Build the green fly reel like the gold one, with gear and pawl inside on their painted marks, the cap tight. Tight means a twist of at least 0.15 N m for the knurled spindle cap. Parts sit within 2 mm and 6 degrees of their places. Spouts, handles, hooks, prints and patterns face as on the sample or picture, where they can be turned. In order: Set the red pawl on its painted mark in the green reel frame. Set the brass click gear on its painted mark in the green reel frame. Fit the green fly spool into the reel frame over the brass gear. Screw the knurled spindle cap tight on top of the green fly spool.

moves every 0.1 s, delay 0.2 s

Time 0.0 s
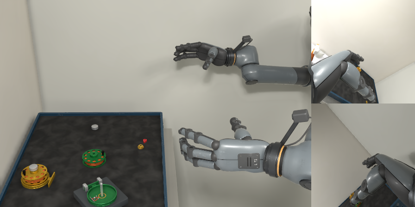C529 R530634571434506425426479564096t517487622i529606624m506607625r482607621e664659604 L528616432462509592592492539096t517513622i529394624m506393625r482393621e639659429

hold
R502500502500501500500
R506501504500502500500
R512502508500504499500
R518502512501507499500
R523503516501509500500
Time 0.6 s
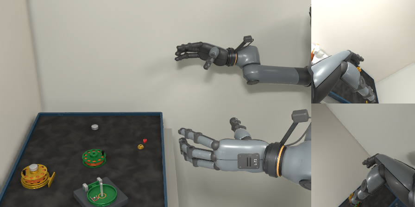C529 R531634573432506427427479566096t517487622i529606624m506607625r482607621e665659602 L528616432462509592592491539096t517513622i529394624m506393625r482393621e639659429

R525504517500510500500
R525504517500510500500
R523503516500510501500
R518503513500508501500
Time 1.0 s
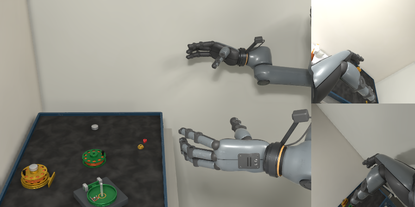C529 R541635580423507437437479575096t517487622i529606624m506607625r482607621e677656590 L528616432462509592592492539096t517513622i529394624m506393625r482393621e639659429

R512503509499505500500
R506502505499502500500
hold
R500500501
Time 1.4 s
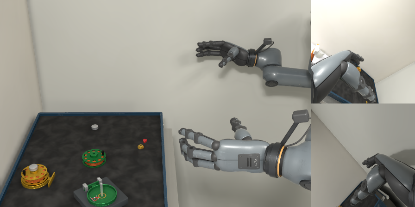C529 R547636585417507445445479581096t517487622i529606623m506607625r482607621e686651575 L528616432462509592592491539096t517513622i529394624m506393625r482393621e639659429

hold
hold
B504500501
B515500504
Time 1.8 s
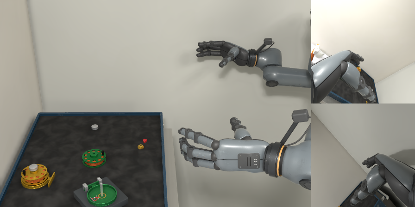C529 R548637585417506445445479581096t517487622i529606623m506607625r482607621e686651575 L528616432462509592592491539096t517513622i529394624m506393625r482393621e639659429

B529500509
B542501514
B553501517
B559501518
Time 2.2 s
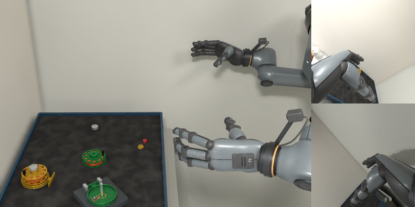C529 R540636584418506444444479580096t517487622i529606623m506607625r482607621e680651575 L523615430460509591591492541096t517513622i529394624m506393625r482393621e634659429

B561501517
B558501518
B552501516
B542501512
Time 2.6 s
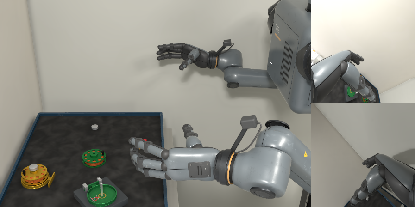C529 R509637578421506439439479577096t517487622i529606623m506607625r482607621e652651577 L501616424455509589589491545096t517513622i529394624m506393625r482393621e615659428

B530500508
B516500503
hold
hold
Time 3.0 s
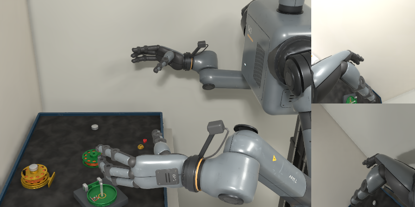C529 R490637573423507437437480575096t517487622i529606623m506607625r482607621e631651578 L487616419452509587587491548096t517513622i529394623m506393625r482393621e600659427

hold
hold
hold
hold
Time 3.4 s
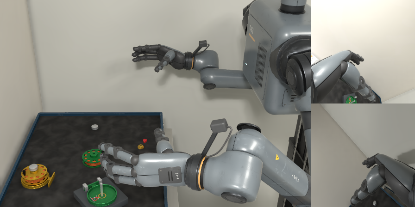C529 R492636574423506437437479575096t517487622i529606623m506607625r482607621e630651578 L489615419452509587587492548096t517513622i529394623m506393625r482393621e599659427

hold
hold
L502500500
R500506500e500506500 L500506500e500506500
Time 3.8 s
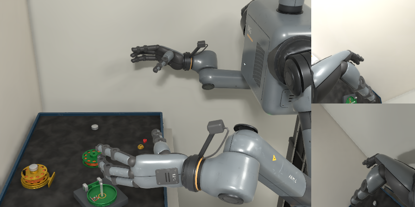C529 R491637573423506437437479575096t517487622i529606623m506607625r482607621e630651578 L488616419452509587587491548096t517513622i529394623m506393625r482393621e599659427

R499514500e500514500 L499514500e500514500
R499522500e500520499 L499521500e500520500
R500525500e500521497 L500525500e501522502
R501525500e500521497 L500525500e501522502
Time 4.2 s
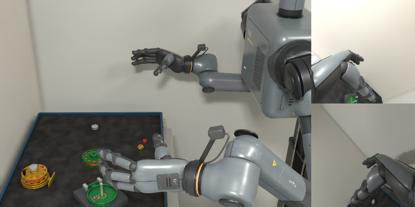C529 R491641573423506437437479575096t517487622i529606623m506607625r482607621e630654577 L488620419452509587587491548096t517513622i529394623m506393625r482393621e599662428

R500522500e500521500 L500522500e500521500
R500520500e500521502 L500520500e500521499
R500515500e500521504 L500515500e499520497
R500508500e500513504 L500507500e498512497
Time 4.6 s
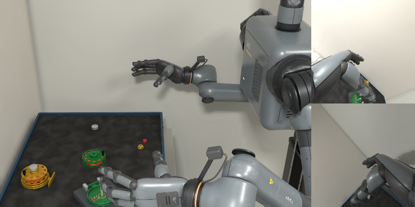C529 R491651573423506436437479575096t517487622i529606623m506607625r482607621e630663576 L488630419452509587587492548096t517513622i529394623m506393625r482393621e599671428

R500501500
hold
hold
hold
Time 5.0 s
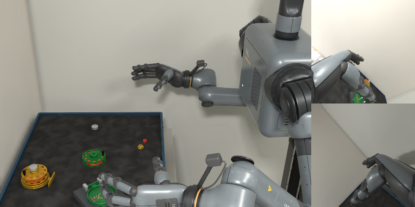C529 R491654573423506436437479575096t517487622i529606623m506607625r482607621e630668578 L488633419452509587587492548096t517513622i529394623m506393625r482393621e599677427

hold
Lm500505500r500501500
Lm500529496r502518501
Lm500554478r504547491
Li500501500m500554461r505563462
Lm500534455r503548446
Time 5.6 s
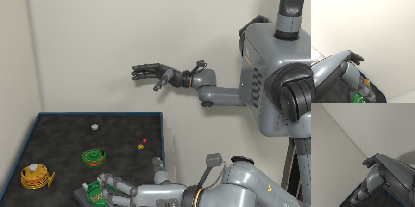C529 R491654573423506437437479575096t517487622i529606623m506607625r482607621e630668578 L488633419452509587587491548096t517513622i529394623m506401624r482397621e599677427

Lm500513470
hold
Lm500501496r500500494
L500500501t500498501i499506502
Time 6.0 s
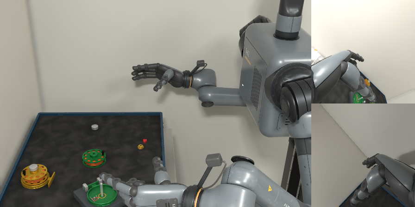C529 R491654573423506437437479575096t517487622i529606623m506607625r482607621e630668578 L488633419452509587587491548071t517513622i529395624m506455579r487460573e599677427

L500501503498500501500t500493502i499513502
L500502506496500503500t500489502i499516499
L500504511493501505500t500490501
L500506515490502507500t500489498i499509491
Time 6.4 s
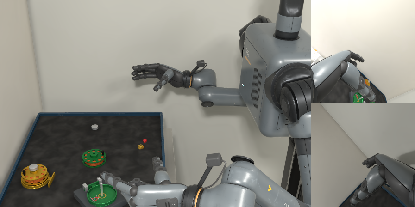C529 R491654573423506437437479575096t517487622i529606623m506607625r482607621e630668577 L488633419452510587587492549065t517511623i528401625m506456575r487460567e599677428

L500507519487502509500t500490493i499511485
L500508522485503511500t500488488i499511487
L500508524485504512500t500488486i499510492
L500508525485504511500t500489490i500503498
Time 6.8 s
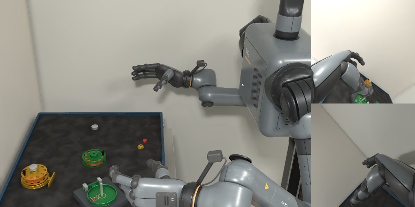C529 R491654573423506437437479575096t517487622i529606623m506607625r482607621e630668577 L488636425453518586588508547042t517496622i527418617m506456575r487460567e600678431

L500508524484505511500t500490494i500505499
L501509524484506511500t500497500i499506498m500500499r500500499
L500509524485506510500t500499499i500502500m500499500r500499500
L500508524485506510500t500499499i500502500m500500499
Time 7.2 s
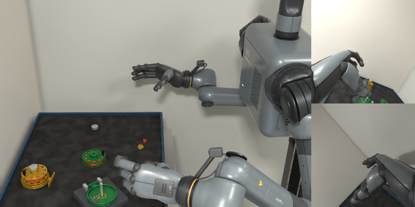C529 R491654573423506437437479575096t517487622i529606623m506607625r482607621e630668577 L488640436454530584587533536024t517482608i526426609m506456575r487460567e601680436

L500508524485507511500t501490497i500508498m500500498r500499498
L500508524485508510500t500498500i500499501m500501500r500501500
L500508524485508510500m500500501r500501500
L500508524485508510500
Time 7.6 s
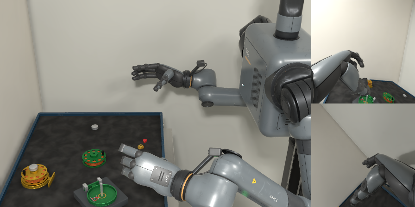C529 R491654573423506437437479575096t517487622i529606623m506607625r482607621e630668577 L488644446456541580583553518018t517479607i526431608m506456574r487459566e602681439

L501508525485509509500i500498500
L501508525485510509500
L500508525485510509500
L500508524486510508500
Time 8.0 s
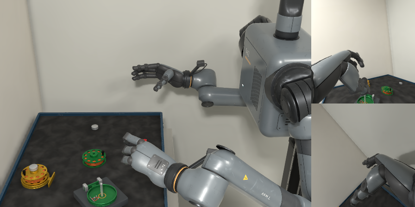C529 R491654573423506437437479575096t517487622i529606623m506607625r482607621e630668577 L488648457459553575575566495019t517479608i526429609m506456575r487460566e601681438

L500508524486511508500
L500508525486512508500
L500508525486512508500
L501508525486512507500
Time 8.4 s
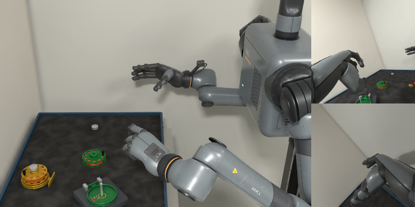C529 R491654573423506437437479575096t517487622i529606623m506607625r482607621e630668577 L489652467463563568563571469019t517479608i526429609m506456575r487460566e598681435

L501508525487512507500
L500508525487513506500
L500508525487513506500
L500509525487514506500
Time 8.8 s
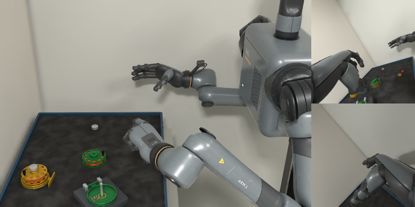C529 R491654573423506437437479575096t517487622i529606623m506607625r482607621e630668577 L489656478467572560547568444019t517479608i526429609m506456575r487460566e592679430

L500509525487514506500e476496494
L501508525488514505500
L501508525488514504500
L501508525488515504500
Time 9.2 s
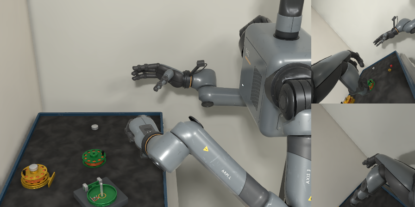C529 R491654573423506437437479575096t517487622i529606623m506607625r482607621e630668577 L489660488471581552527559424019t517479608i526429609m506456575r487460566e582677426

L501508525488516504500
L500509525489515504500
L500509525489515503500
L501509525489516502500
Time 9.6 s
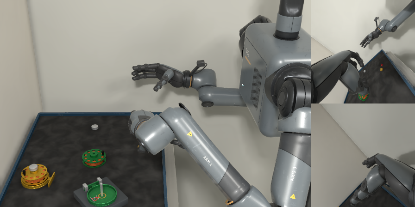C529 R491654573423506437437479575096t517487622i529606623m506607625r482607621e630668577 L490664499477588542505544411019t517479608i526429609m506456575r487460566e569673424

L501508525489517502500
L501508526490517502500
L501508526490516501500
L501509526490516501500
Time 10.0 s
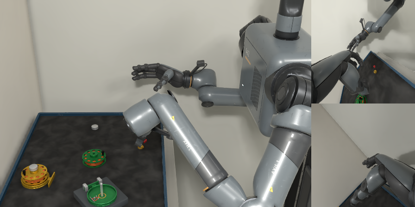C529 R491654573423506437437479575096t517487622i529606623m506607625r482607621e630668577 L490668509482593532481529406019t517479608i526429609m506456575r487460566e555669426

L501509525491517500500
L501510525491517500500
L501513524491517499500
L501516524491517499500
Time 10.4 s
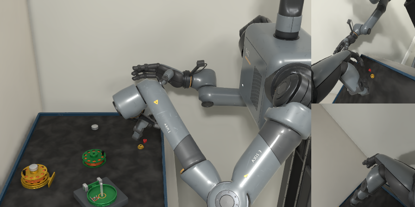C529 R491654573423506437437479575096t517487622i529606623m506607625r482607621e630668577 L491673521489597521455514412019t517479608i526429609m506456575r487460566e537662435

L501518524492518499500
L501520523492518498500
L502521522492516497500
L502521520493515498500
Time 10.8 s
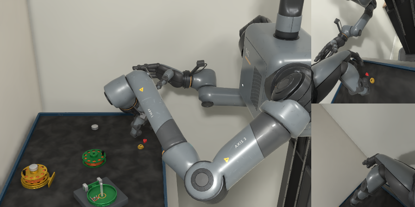C529 R491654573423506437437479575096t517487622i529606623m506607625r482607621e630668577 L491679530494599511436504424019t517479608i526429609m506456575r487460566e529658444

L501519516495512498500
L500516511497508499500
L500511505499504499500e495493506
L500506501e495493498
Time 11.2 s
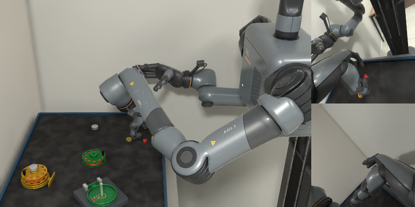C529 R491654574423506437437479575096t517487622i529606623m506607625r482607621e630668577 L492688538499600501420500440019t517479608i526429609m506456575r487460566e523653457

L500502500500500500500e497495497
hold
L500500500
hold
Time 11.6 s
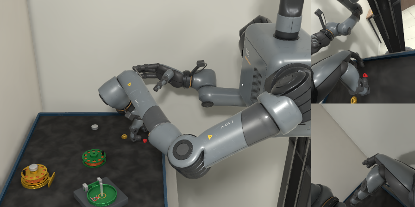C529 R491654573423506437437479575096t517487622i529606623m506607625r482607621e630668578 L492692539500600500418500443019t517479608i526429609m506456575r487460566e521651458

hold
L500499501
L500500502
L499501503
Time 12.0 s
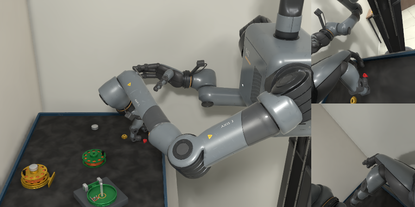C529 R491654573423506437437479575096t517487622i529606623m506607625r482607621e630668577 L492692539500600500418500443019t517479608i526429609m506456575r487460566e521651458

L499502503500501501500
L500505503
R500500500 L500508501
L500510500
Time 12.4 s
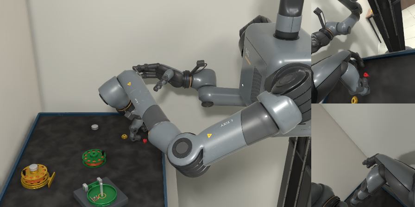C529 R491654573423506437437479575096t517487622i529606623m506607625r482607621e630668577 L492693541499600500418499443019t517479608i526429609m506456575r487460566e521651459

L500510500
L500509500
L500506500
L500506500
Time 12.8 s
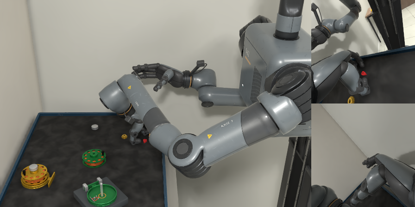C529 R491654573423506437437479575096t517487622i529606623m506607625r482607621e630668577 L492696541499600500418499443019t517479608i526429609m506456575r487460566e521652460

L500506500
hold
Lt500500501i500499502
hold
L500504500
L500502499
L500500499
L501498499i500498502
